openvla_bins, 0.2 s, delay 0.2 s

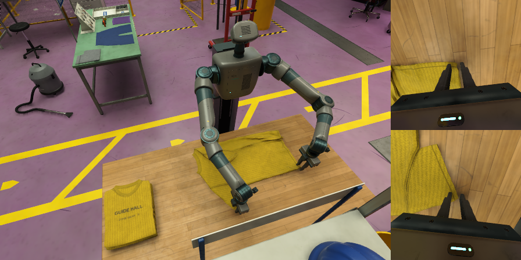R 238 459 1225, 2 59 80, 29 77 -57, 26. L 689 240 1373, 1 59 81, 29 77 -57, 28. Base. Camera 1248, -4 -66 -75

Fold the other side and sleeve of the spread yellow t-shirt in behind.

128 128 128 128 128 128 52 128 130 130 128 128 128 57 128 128 128
